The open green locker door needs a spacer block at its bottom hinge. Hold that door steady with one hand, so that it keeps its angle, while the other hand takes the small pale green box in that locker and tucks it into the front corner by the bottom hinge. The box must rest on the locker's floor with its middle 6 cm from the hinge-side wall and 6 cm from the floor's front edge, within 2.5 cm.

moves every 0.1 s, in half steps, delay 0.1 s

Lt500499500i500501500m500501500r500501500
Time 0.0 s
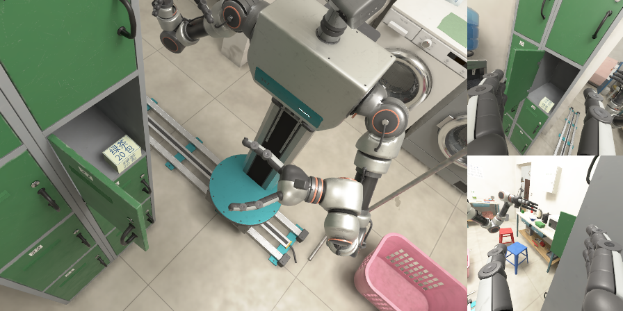C561 R491669444513507401404474485126t500425645i523574647m500574647r477574647e485749503 L531676328402507519516470594126t500576645i523426647m500426647r477426647e625746315

R497512487505498497500t500505500i500495500m500495500r500495500 L501506496499500496500t500494500i500506500m500506500r500506500
R493528466510494490500 L502512492496500489500t500488500i500512500m500512500r500512500
R493542445516492483500i500496500m500496500r500496500 L501518486493500482500t500489500i500511500m500511500r500511500
R492550431521490480500t500503501 L499522477492500478500t500490500i500509500m500509500r500509500
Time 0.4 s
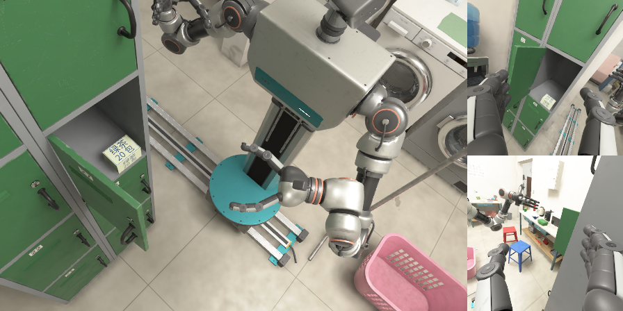C561 R490674439517511402404480481122t500429645i523569647m500569647r477569647e486750503 L531678327403513518514471595114t500567645i523435647m500435647r477435647e626745314

R496550422521490478500t500514504i500493502m500493502r500493502 L491520474491502476500i500504500m500504500r500504500
R501544418523492478500t500502501i500499500m500499500r500499500 L484514470491502474500t500501501i500501500m500501500r500501500
R507534416522492480500t500510502i500495501m500495501r500495501 L474508466492500472500t500490502i500507501m500507501r500507501
R514524413522492480500t500494498i500503499m500503499r500503499 L467502463492498470500t500500499i500501500m500501500r500501500
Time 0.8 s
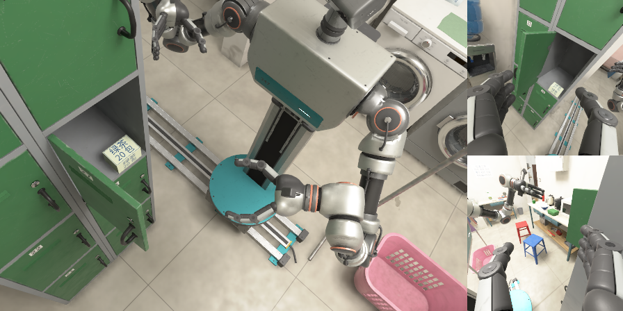C561 R490684422527524407404500472112t500435648i523565648m500565648r477565648e485749503 L529683321407532518510475596104t500562646i523441647m500441647r477441647e626736306

R522512415525496479500t500494497e425428509 L457492461494498472500t500496500i500502500m500502500r500502500e448432465
R529500420526500481500 L449484461493500474500t500485500i500508500m500508500r500508500e439430471
R532492433526504483500 L449478471495500476500t500498500i500501500m500501500r500501500e437428477
R533486450526510483500 L455476479496500481500t500504498i500497499m500497499r500497499
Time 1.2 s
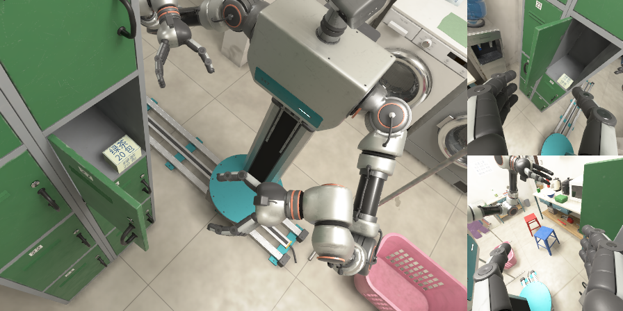C561 R496687403535537414406520471119t500431645i523567647m500567647r477567647e469734504 L519681312416552516505478597088t500553647i523447647m500447647r477447647e616721298

R529484467526512485500 L466476489497500485500t500508498
R524484481526514485500 L474478499497500487500
R519488490523514486500 L483482505496502491500
R511494494523514488500 L488486508497502493500i500499500m500499500r500499500
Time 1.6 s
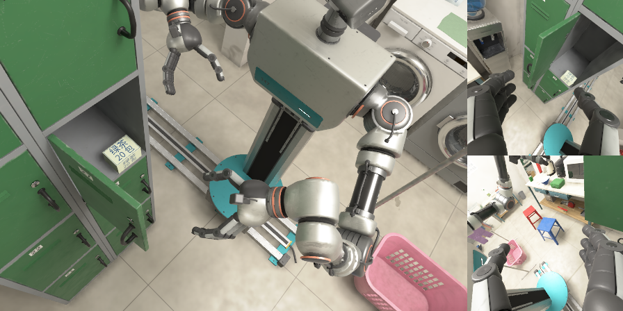C561 R502684397532550420408536486120t500430645i523568647m500568647r477568647e454707503 L511676311423562515503480598098t500559645i523443646m500443646r477443646e605708295

R507496497520512490500 L492490511499502496500
R504498499516510491500 L494494507499502496500
R504500501509506496500 L497496505498502498500
hold
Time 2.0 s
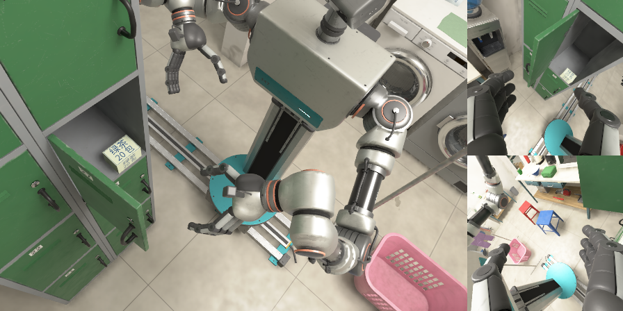C561 R503684396529559424410543499120t500430645i523568647m500568647r477568647e448697497 L510674312426565515504481598099t500559645i523442646m500442646r477442646e601704295

R502498502500500500500 L502500502
hold
hold
B500504497
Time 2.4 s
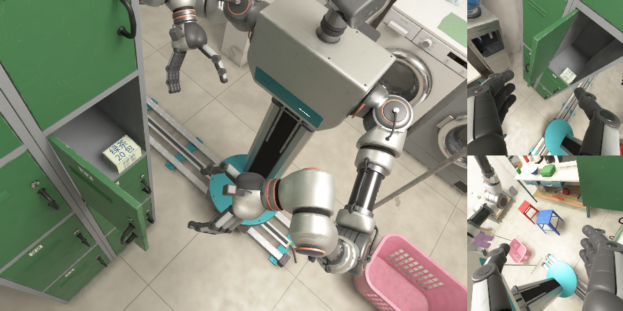C561 R504684397529559425410543499120t500430645i523568647m500568647r477568647e448697497 L510674313426565515504482598099t500559645i523442646m500442646r477442646e601704295

B500513487
B500526475
B499539464
B498549455
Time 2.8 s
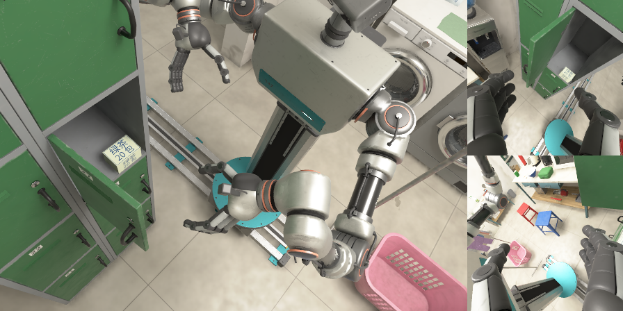C561 R507684397525559423410544504120t500430645i523568647m500568647r477568647e455697499 L508674313427565519509482598099t500559645i523442646m500442646r477442646e600704291

B497556448
B494560444
B490560443
B488557446
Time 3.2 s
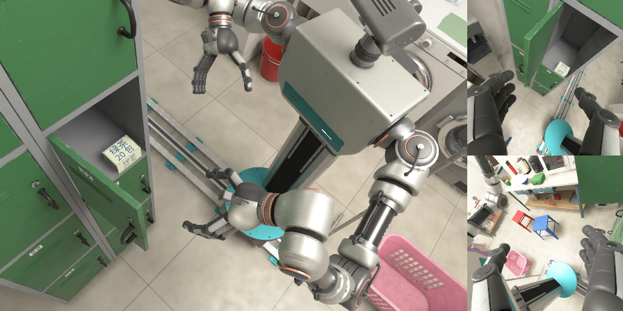C561 R522684395512559420412543519120t500430645i523568647m500568647r477568647e485697504 L510674311431565531525481595099t500559645i523442646m500442646r477442646e596704277

B488552451
B488543458
B489532467
B493520479
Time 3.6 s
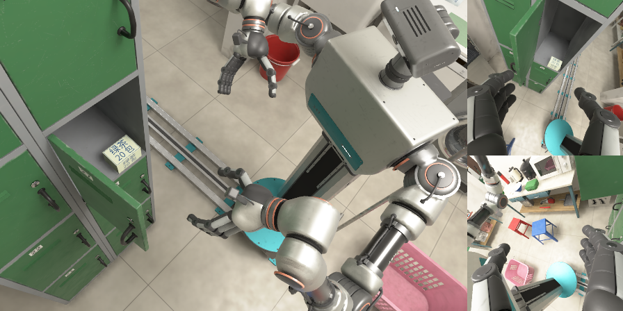C561 R538683394500559419415543531120t500430645i523568647m500568647r477568647e518697508 L515674313436565541539481590099t500559645i523442646m500442646r477442646e593704266

B497508491
hold
hold
hold
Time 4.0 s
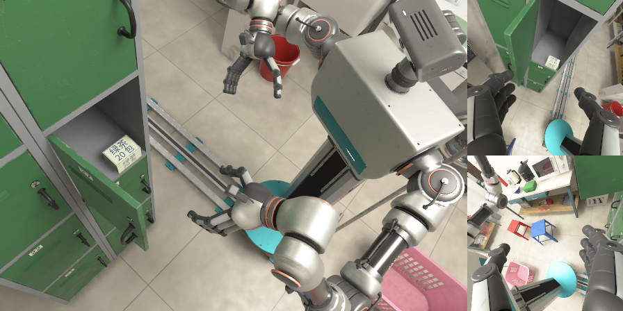C561 R540684395498559419416543533120t500430645i523568647m500568647r477568647e527697509 L514674315437565542541482589099t500559645i523442646m500442646r477442646e592704264

hold
hold
hold
hold
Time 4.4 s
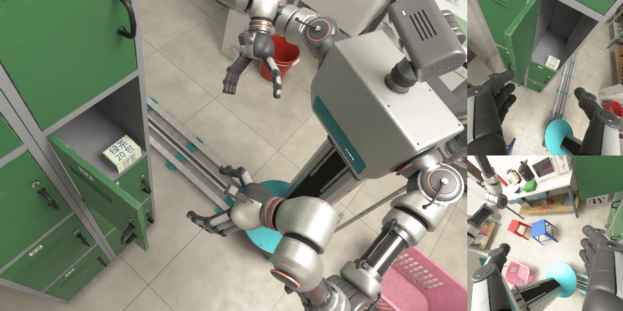C561 R540684395498559419416543533120t500430645i523568647m500568647r477568647e526697509 L515674315437565542541481589099t500559645i523442646m500442646r477442646e592704264

hold
R501478504503510495500 L483498492496502501500t500494500i500506500m500506500r500506500
R503454505506520489500 L470494486491504504500t500489500i500511500m500511500r500511500
R503448495509524486500 L465494483489504504500t500488500i500513500m500513500r500513500
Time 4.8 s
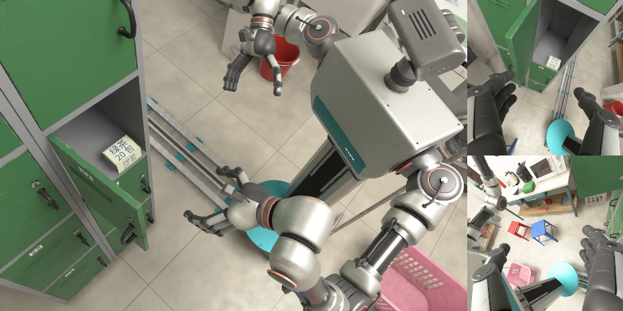C561 R540680396496560420419545538120t500430645i523568647m500568647r477568647e525695507 L512674314437566542542484589094t500557645i523445646m500445646r477445646e592703264

R502452480511528484500 L465494481489502504500i500513500m500513500r500513500
R496464460513530484500 L469496483489502504500t500495500i500513500m500513500r500513500
R493476445515530487500 L474496487491500502500t500496500i500505500m500505500r500505500
R489492432517530489500 L480496488493500503500t500494500i500505500m500505500r500505500
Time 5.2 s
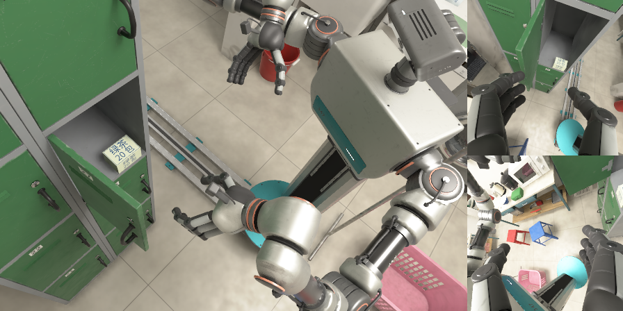C561 R540671390487568428436549558120t500430645i523568647m500568647r477568647e512682491 L505673310436567537544492589069t500548645i523461646m500461646r477461646e589698265

R485508423519530490500 L488496491496500501500t500492500i500504500m500504500r500504500
R478524418518532491500 L491498494496500499500t500499500i500501500m500501500r500501500
R471536414517532495500 L493500494t500493500i500506500m500506500r500506500
R464548417516532499500 L493500496t500498500i500501500m500501500r500501500
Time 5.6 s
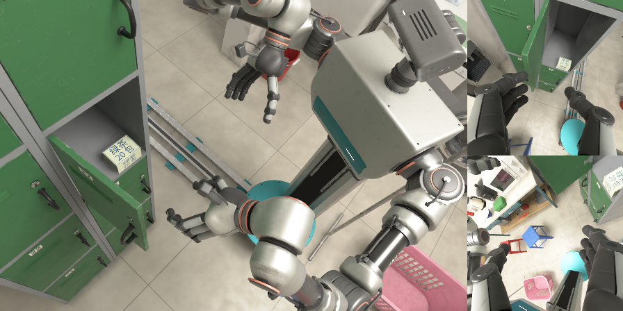C561 R536675373477579443456544578120t500430645i523568647m500568647r477568647e504670466 L502672309436569535545496589061t500542645i523464646m500464646r477464646e588695265

R459556422514532501500e496482422 L493498496t500495500i500501500m500501500r500501500
R455562431514532503500e500478439 L494498499t500492499i500503500m500503500r500503500
R449568440515532505500e502486439 L494500499500500502500t500482497i500509499m500509499r500509499
R445572450515530507500e503492445 L492500498500502502500t500497500i500501500m500501500r500501500
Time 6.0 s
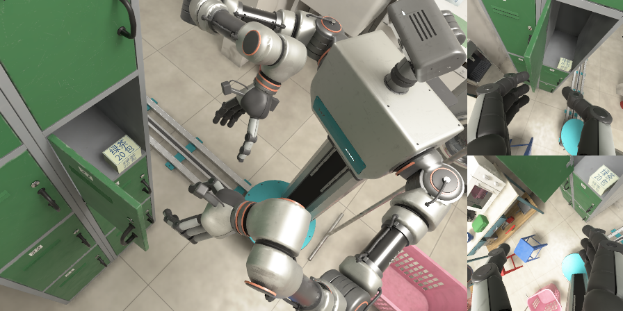C561 R526687357464585461477532592120t500430645i523568647m500568647r477568647e502665447 L500672308436568535545496589051t500536645i523467646m500467646r477467646e588695266

R441576457512530511500e506490452 L490500498t500504500i500496500m500496500r500496500
R437578467512532513500e505498454 L488500498500502502500t500507501
R435578476512532513500e503518454 L486500497500504502500i500497500m500497500r500497500
R436578485511530515500e502524460 L486500497500504502500
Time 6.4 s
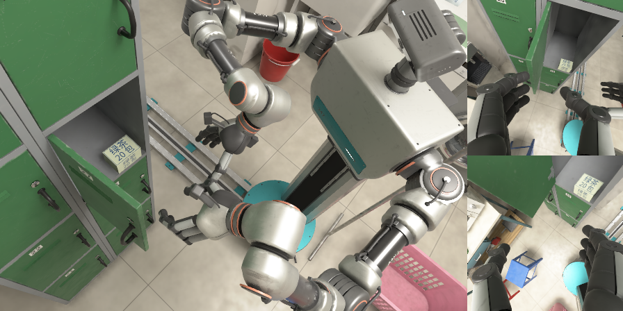C561 R512704348450584481498521598120t500430645i523568647m500568647r477568647e504663435 L498672307436568536546497589051t500535645i523466646m500466646r477466646e587695266

R434580493511530517500e505506464 L484500497500502502500
R433578500509530516500e507504465 L482500496499504504500t500501500
R431574506509530518500 L481498494499504504500
R430576512510528519500 L481498494499504504500
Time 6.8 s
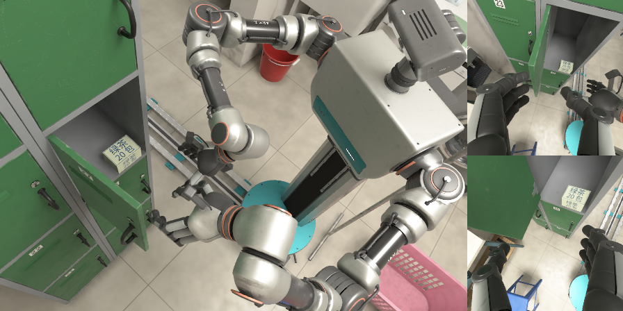C561 R497720348438578501519514597120t500430645i523568647m500568647r477568647e505665426 L494672306436567538549498587053t500536645i523465646m500465646r477465646e586694267

R429578518510528519500 L478500496497504504500
R428578524509528518500 L476500495497506505500
R429574528508528520500 L475498495499506506500
R435568529509524518500e508526471 L476498495499504504500
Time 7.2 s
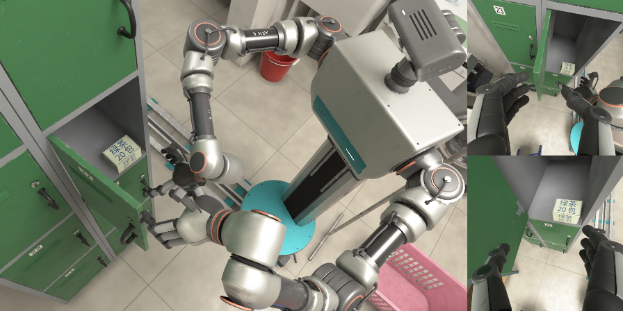C561 R481736352429567522539511592120t500430645i523568647m500568647r477568647e506673419 L489672305435565539553501585053t500536645i523465646m500465646r477465646e584693269

R443560529507520516500e508518473 L481498494497504504500
R454546527503516513500 L485498495
R467536520502512509500 L488500498499502504500
R483520513501506504500 L494500501
